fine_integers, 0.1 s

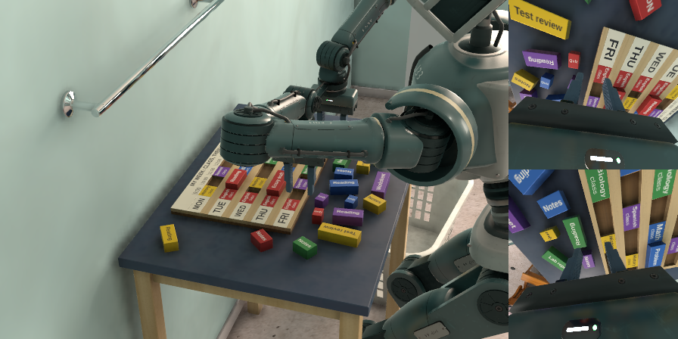R 384 -100 73, 1 -4 -100, 98 19 0, 42. L 338 144 72, 0 -1 -100, 97 25 0, 37. Base. Camera -343 1368 983, 47 -71 -52, -85 -53 -3
38423,-9984,7296,19776,24018,-432,4171,33824,14397,7212,19244,24764,-75,3671,0,0,0

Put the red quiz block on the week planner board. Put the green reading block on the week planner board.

35658,-8954,6293,20089,24211,-174,4171,30425,14753,6186,19190,24893,-96,3671,4,-3,0
